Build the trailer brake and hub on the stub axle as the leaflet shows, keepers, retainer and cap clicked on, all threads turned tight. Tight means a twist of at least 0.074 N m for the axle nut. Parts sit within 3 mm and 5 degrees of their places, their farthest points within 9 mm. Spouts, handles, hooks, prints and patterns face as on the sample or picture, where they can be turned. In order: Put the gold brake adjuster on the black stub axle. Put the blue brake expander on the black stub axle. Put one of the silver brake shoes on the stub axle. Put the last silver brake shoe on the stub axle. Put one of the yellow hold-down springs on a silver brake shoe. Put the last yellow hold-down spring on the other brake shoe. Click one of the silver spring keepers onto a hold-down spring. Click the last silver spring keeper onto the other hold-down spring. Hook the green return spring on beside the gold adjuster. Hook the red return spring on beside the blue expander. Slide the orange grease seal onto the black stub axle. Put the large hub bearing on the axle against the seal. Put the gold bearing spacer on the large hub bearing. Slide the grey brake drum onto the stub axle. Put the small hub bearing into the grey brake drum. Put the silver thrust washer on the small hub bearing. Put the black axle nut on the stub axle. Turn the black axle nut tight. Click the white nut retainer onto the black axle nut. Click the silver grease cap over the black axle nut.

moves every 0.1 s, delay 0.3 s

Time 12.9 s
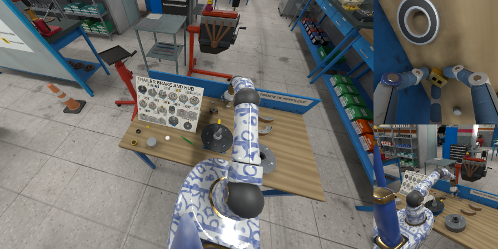C559 R584686416506598520410513459027t500479646i520511647m482511646e560589334 E514559

Rt500507496i490494494m511494494
Rt500511495i486492492m515492492
Rt500508496i489494494m512494494
hold
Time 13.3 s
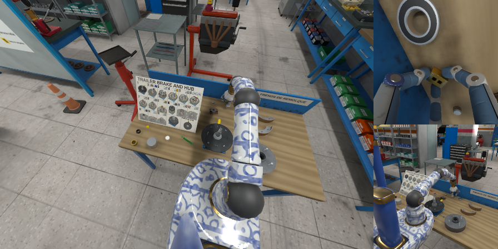C559 R584686416506598520410513459023t500481647i517510647m483510647e560589334 E514559

hold
R500486500t500508496i489494494m512494494
R499470500500501500500i488494494
R496456498500504500500t500509496i487493493m513493493
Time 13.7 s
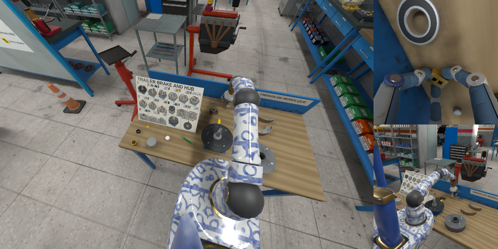C559 R584686416506598520410513459021t500482646i517509646m484509646e560590334 E514559

R493450496500506500500i486493493m514492493
R488447493499506500500t500510495i485492492m515491492e484466489
R483448491499506500500
R478451489499507501500m515492492
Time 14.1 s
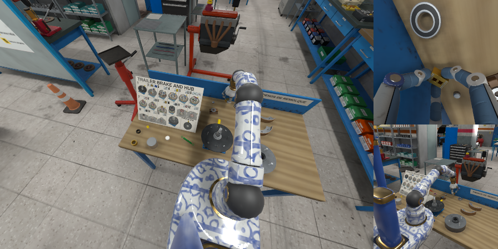C559 R583673416506598520408514462020t500483645i517509646m484509646e559583332 E514559

R477455488499507501500
R480462489499505500500
R484472492499504500500
R491485495
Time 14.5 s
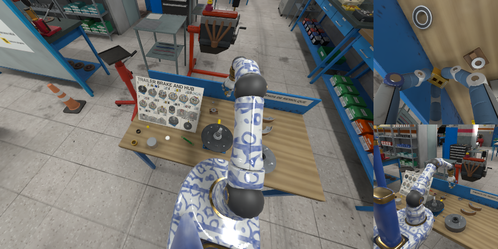C559 R576652412507598519405513471020t500483645i517509646m484509646e553568326 E514559

hold
R500499500
hold
hold
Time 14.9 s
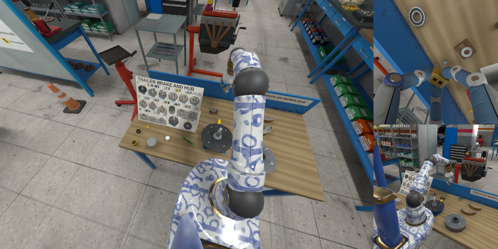C559 R570643409508598518404513475020t500483645i517509646m485509646e548560322 E514559

B499495500
B497487499
R501499499 B494478499
B492469498
B491462498
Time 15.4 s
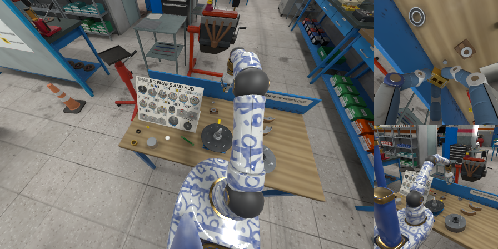C559 R570643409508598517404513475020t500483645i517509646m484509646e548560322 E514559

B489455498
Rt500510496i484493492 B488451498
B487448497
B487447497
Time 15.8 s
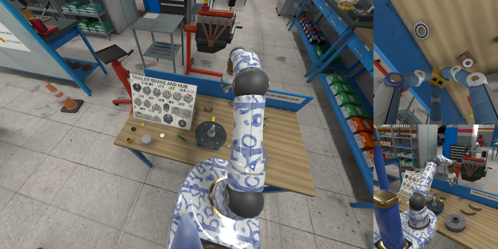C559 R570643409508598518404513475020t500483645i517509646m484509646e548560322 E514559

B487446497
B487449497
B488453497
B490459498
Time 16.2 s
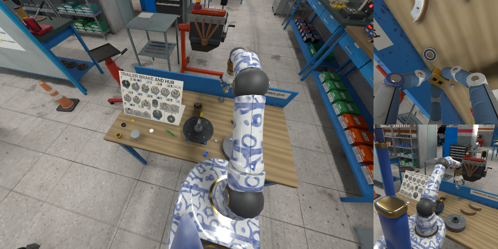C559 R570643409508598518404512475020t500483645i517509646m484509646e548560322 E514559

B492465499
B494473499
B495482499
B498491499
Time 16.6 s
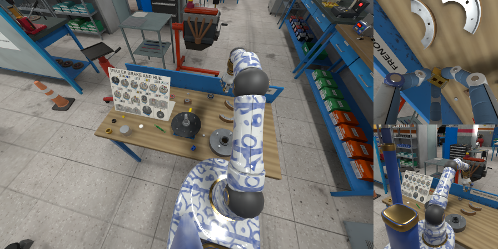C559 R570643409508598518404512475020t500483645i517509646m484509646e548560322 E514559

hold
hold
hold
hold
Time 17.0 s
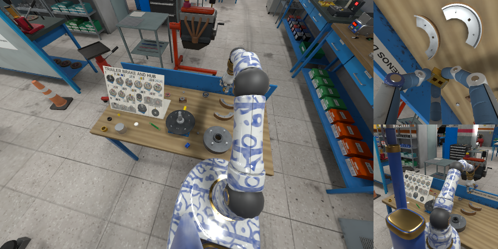C559 R570643409508598518404512475020t500483645i517509646m484509646e548560322 E514559

hold
hold
R491500491500502500500
R481501481500504500500m516493492
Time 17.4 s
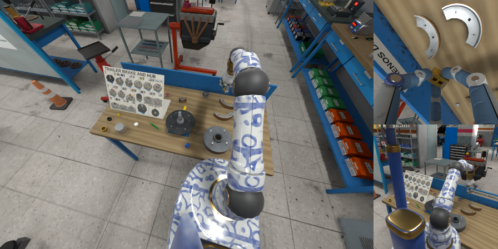C559 R570643409508598518404512475020t500483645i517509646m484509646e548560322 E514559

R471502471500505500500
R466502466499506500500
R462503464499507500500
R461503463499508500500
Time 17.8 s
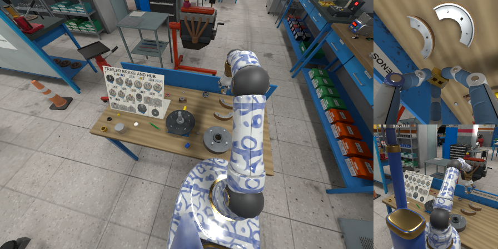C559 R565643404509598518403512479020t500483645i517509646m485509646e545557319 E514559

R462503462499508500500
R462503462499507501500
R461503463499507501500
R462503463499508500500
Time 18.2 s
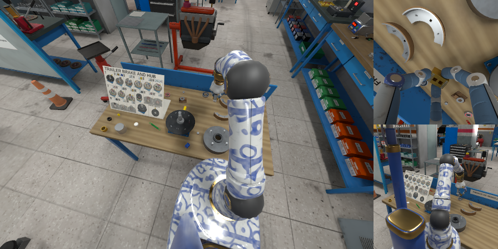C559 R549645389511598516401513489020t500483645i517510646m485509646e536547309 E514559

R461503463499508500500e479490476
R461503463499507500500
R461504463499507500500
R461505464499507500500
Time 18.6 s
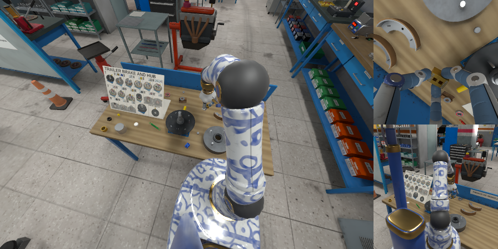C559 R533646374512598515401512500020t500483645i517510646m485509646e529540299 E514559

R460506465500507500500
R459507466500507500500
R458510469499508500500
R458513474499508500500i483493491
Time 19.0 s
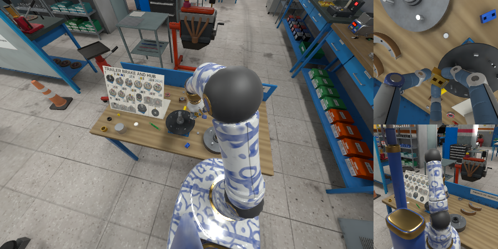C559 R516648359514598513401512510020t500483645i517510646m485509646e521537289 E514559

R459520487500507500500
R464525498500506501500
R473526506500505501500e473521512
R483521507500503501500
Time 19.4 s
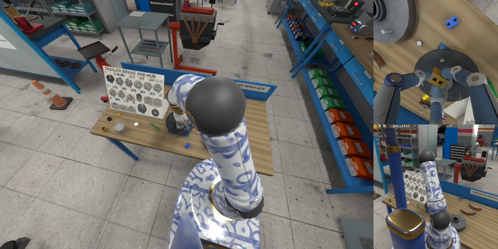C559 R499653347516598511403513521020t500483645i517510646m485509646e513538284 E514559

R492512504
hold
R500499501500500500500
R500499500
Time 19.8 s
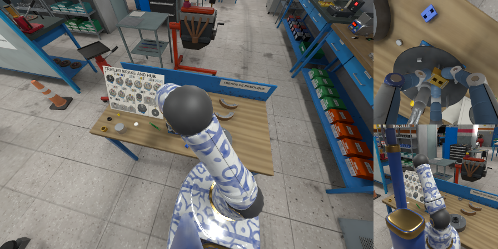C559 R489663349516598510404513527020t500483645i517510646m485509646e503546288 E514559

hold
hold
R502500500499501501500
R503502500498501501500
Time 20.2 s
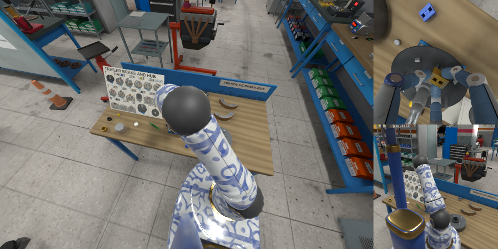C559 R488664349516598510404513527020t500483645i517510646m485509646e502547289 E514559

R503504500498501501500
R501505500
R500505500
R500505500
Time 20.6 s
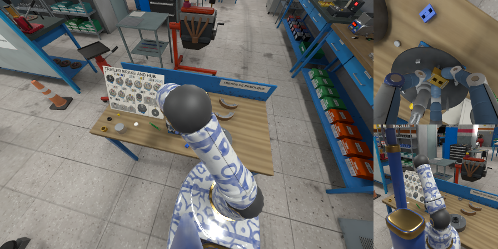C559 R489664349515598508405512527020t500483645i517510646m485509646e502547289 E514559

R500505499
R500505499
R500505500
R500505500
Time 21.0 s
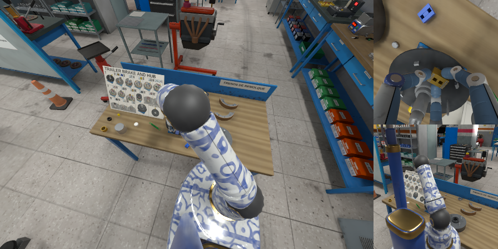C559 R489667349515599508405512528020t500483645i517510646m485509646e502548291 E514559

R500505500
R500505500
R500506500
R500505500
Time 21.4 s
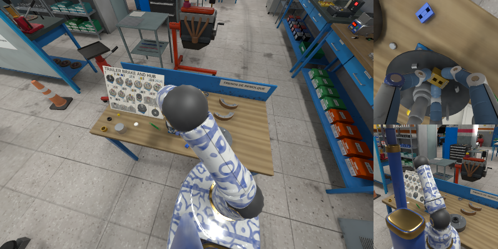C559 R489669349515599508405512528020t500483645i517510646m485509646e501549292 E514559

hold
hold
Rt500505498i491497496m508496497
R501499500t500499500i499500500m501500500
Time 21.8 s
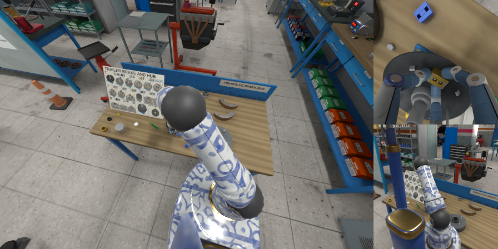C559 R489671349515599508405512528020t500483645i516510646m484509646e500550293 E514559

Ri501500500m499501500
Rt500498500i501501500m499501500
Rt500498500i501501500m499501500
Rt500497500i502501500m498501500
Rt500497500i503502500m497502500
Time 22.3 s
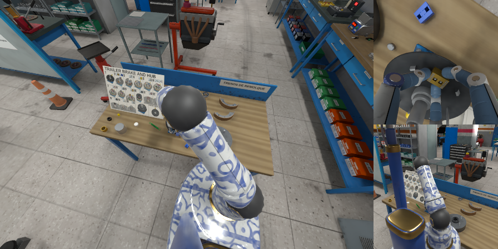C559 R489671349515599508405512528023t500482646i518510646m483510646e500550293 E514559

hold
Rt500497500i501501500
hold
R500499500
R500494500
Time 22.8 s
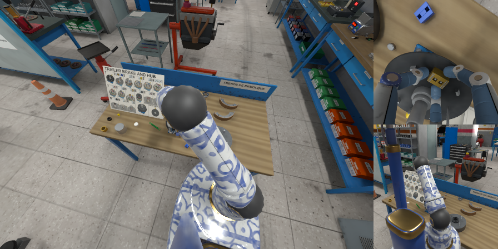C559 R489671349515599508405512528030t500478646i521512646m480512646e500550293 E514559

R500481500m499500500
R501473497500502500500t500499500i501500500
R503475490500506502500
R505485483501511503500
R507496480501516503500
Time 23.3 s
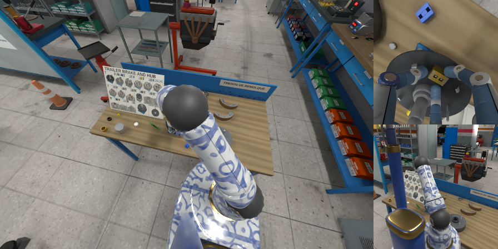C559 R489667349515599508405512528032t500476646i521512646m479512646e502548291 E514559

R507504479500518503500t500496500i503502500m496502500
R508508480500519504500
R508508480500519504500m497502500
R509509480500519504500
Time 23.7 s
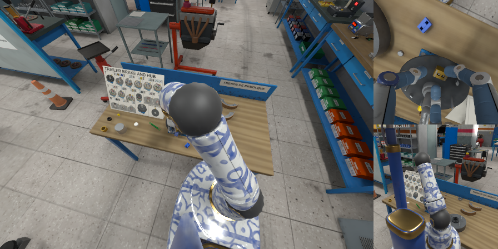C559 R491661343512599507409508541034t500475646i522512646m479512646e506542285 E514559

R510510482500519504500
R511512484500519504500
R512513487499518504500e500501502
R514515491499518503500
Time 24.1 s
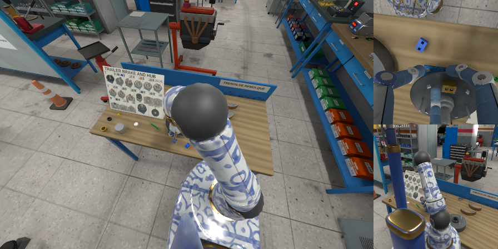C559 R494664335508600505424503564041t500471646i524514646m475514646e507540283 E514559

R515516494499518503500
R515517497499518503500
R514518498499516503500
R510518499499512502500
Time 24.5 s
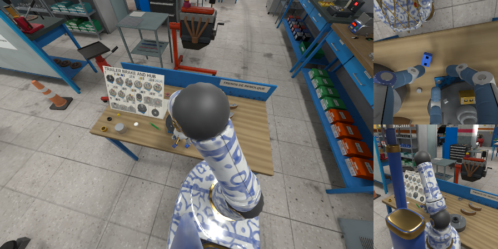C559 R499670329504600502444500583041t500471646i525514646m475514646e508540283 E514559

R507515499499508501500
R503508500
hold
R500500500
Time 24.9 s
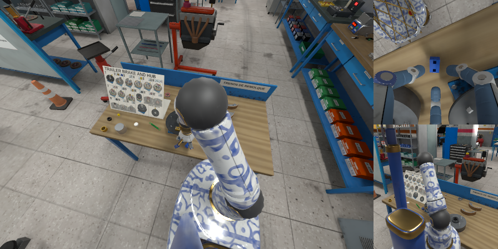C559 R504677328501600501464500593041t500471646i525514646m475514646e508543290 E514559

hold
R500503499
R499510499
R499515499500500501500
R500516500
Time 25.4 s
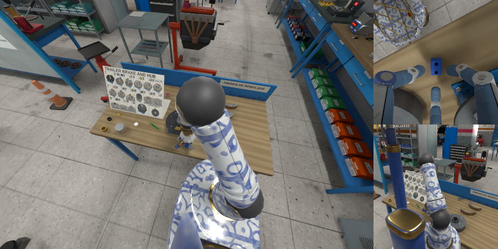C559 R505680328500600500467500594041t500471646i525514646m475514646e509544292 E514559

R501513500
R500507500
hold
hold
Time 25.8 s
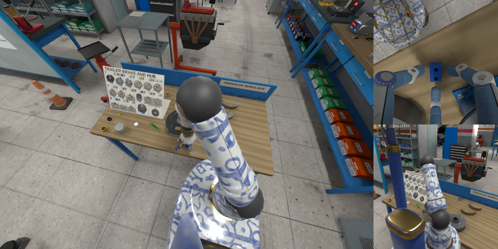C559 R504685328500600500467500594041t500471646i525514646m475514646e508547296 E514559

Rt500503500i497498500m504498500
R500500500
Ri497498500m504498500
Rt500503501i496498500m504498500
Rt500503501m504498500
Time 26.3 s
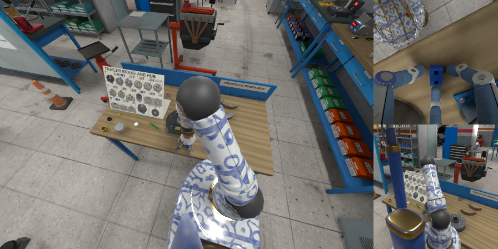C559 R504687328500600500467500594040t500472646i524514646m476514646e508549298 E514559

Rt500504500i496498500m504497500
Rt500505500i496498500m504497500
Rt500505500m504497500
Rt500505500i496498500m504498500
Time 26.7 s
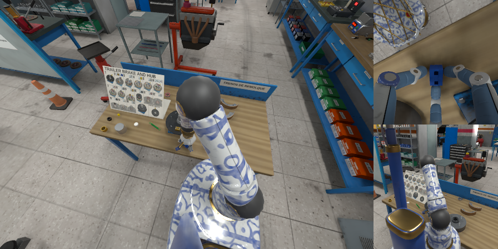C559 R504687328500600500467500594031t500476647i520512646m480512647e508549298 E514559

Rt500501499i498499499m502499499
Rt500505497i493496496m507496496
Rt500509496i488493494m512493493
Rt500511495i486491493m515492492
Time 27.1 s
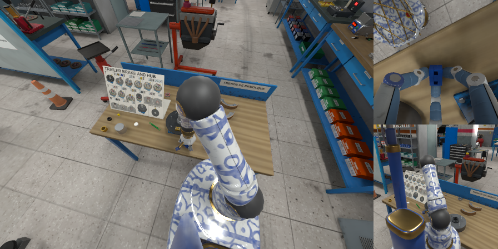C559 R504687328500600500467500594023t500480647i517510647m484509647e508549298 E514559

Rt500511495
Ri487492493
Rt500511495i486492492
Rm513492492
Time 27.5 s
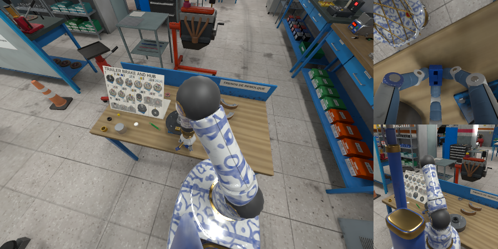C559 R504687328500600500467500594020t500481646i516509646m486508646e508549298 E514559

R500494500i485491492m514492492
R500481501500502500500i486491492
R500467503500505500500
R499456507500511500500
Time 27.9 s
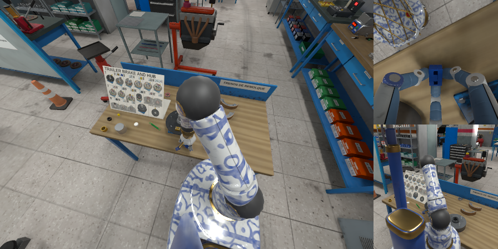C559 R504687328500600500467500594019t500481646i516509646m486508646e508549298 E514559

R498450513500516500500
R497449521500518500500
R496452528500518500500
R495456535500518499500e498497491
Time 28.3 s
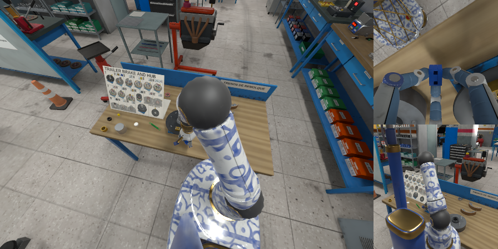C559 R504672330499600500477500597019t500481646i516509646m486508646e510542289 E514559

R495460539500519499500
R494463543500519500500
R494467546501519500500
R493471548501518500500
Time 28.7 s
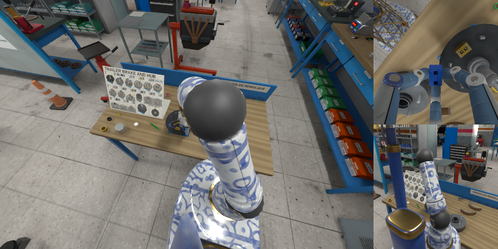C559 R503653342499600500503500600019t500481646i516509646m486508646e512537281 E514559

R493479550500518500500
R493489552500518501500
R493505549501518501500
R494526538501518501500e485535532
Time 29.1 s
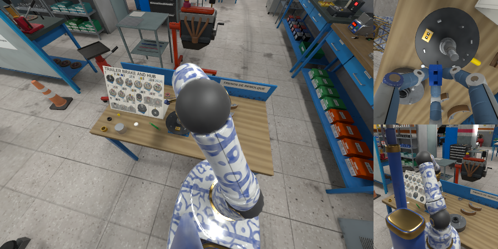C559 R500639361500600500529500596019t500481646i516509646m486508646e509541286 E514559

R496543526501518501500
R498551515501518500500
R500549506502516500500
R501540501502511501500
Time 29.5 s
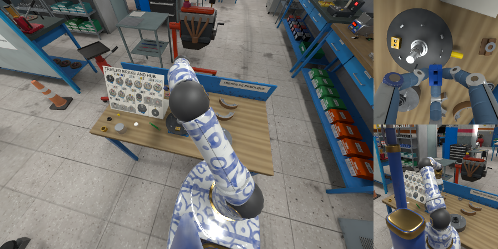C559 R498644379499600500553501584019t500481646i516509646m486508646e503554301 E514559

R501528499501507501500
R501513499
R500504500
hold
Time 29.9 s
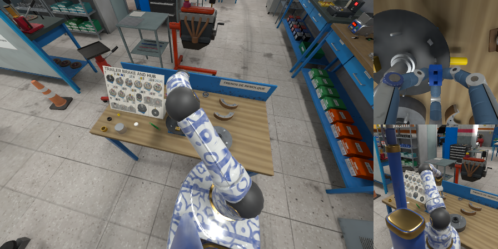C559 R498663382499600501569500572019t500481646i516509646m486508646e499564307 E514559

hold
R500500499t500512495i486490492m513492493
R500501499499500501500
R500503500
R500504500500499501500
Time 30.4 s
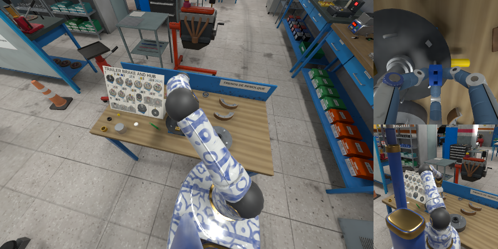C559 R498665382499600501570500571019t500481646i516509646m486508646e499566308 E514559

R500505500
R500505499
R501506500
R501506500
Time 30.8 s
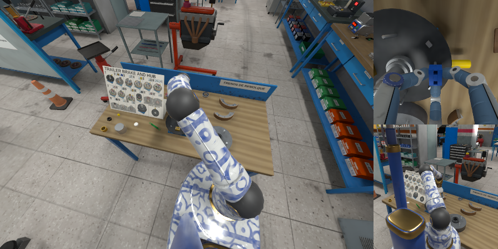C559 R498666382498600500570501571019t500481646i516509646m486508646e499566309 E514559

R501505500
R500505500
R500505500
R500505500
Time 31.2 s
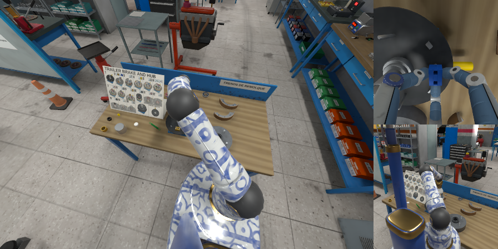C559 R498669382498600501570501572019t500481646i516509646m486508646e499567310 E514559

R500504500
hold
R500502500
hold
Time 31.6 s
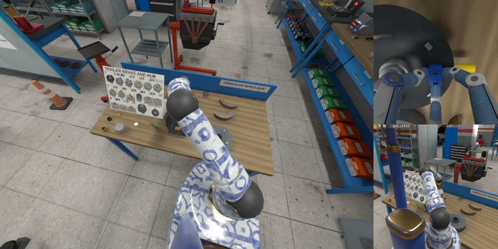C559 R498671382498600501570501572019t500481646i516509646m486508646e499568310 E514559

hold
R500501500
R500500500t500509496i489493494m509494495
Rt500503499i496497499m503498499
R500500499t500499500i501500500m499500500
Rt500499500i501501500m499501500
R500500500t500498500i502501500m499501500
Rt500498500m498501500
Rt500496500i503501500m497502500
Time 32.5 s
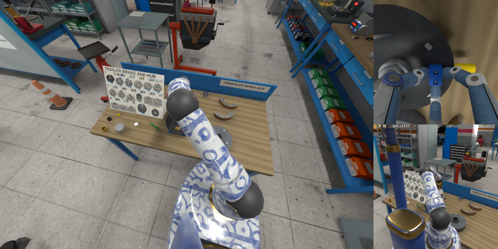C559 R498671382497600501570501572022t500480646i517510646m485508646e499568310 E514559

hold
Rt500498500i502501500m496502500
Ri502501500m497502500
hold
Ri501501500
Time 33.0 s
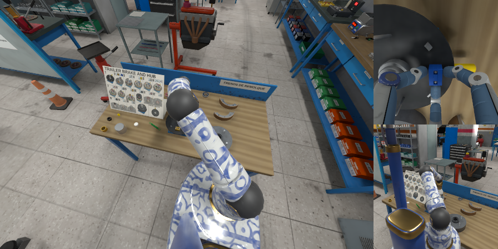C559 R498671382498600501570501572029t500476646i520511646m482510646e499568310 E514559

hold
Rm499501500
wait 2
R500499500
R500497500
R500485500
R502474501e501490494
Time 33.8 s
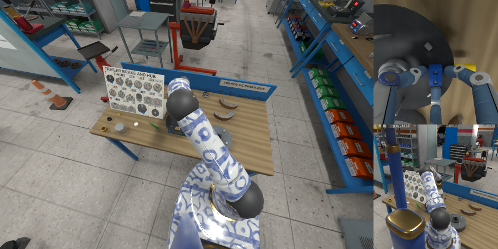C559 R498671382498600501570501572033t500475646i521512646m478513646e499568310 E514559

R512471504
R523477510499499500500
R537489517499497500500
R545501520500496499500t500501500i499500500m501499500
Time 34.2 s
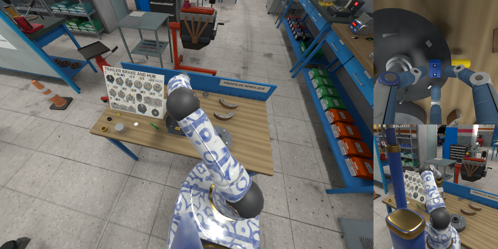C559 R498664382497600501570501572033t500475646i521512646m478513646e499566309 E514559

R549508521500496499500t500502499i497499499m502499499
R550508521500496499500t500507498i492495497m507496497
R550508521500496500500t500501500i499499500m501500500
R550508520500496500500t500504499i495497498m505497499
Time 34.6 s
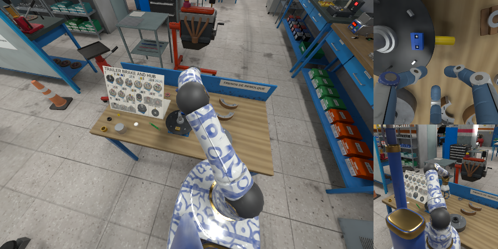C559 R514661389498600500567501574033t500476646i521512646m479512646e506565313 E514559

R551509519500496499500t500497501i504502502m497501502e526517519
R551509517500496499500e526518518
R551510515501496499500e528517517
R552510513501496500500
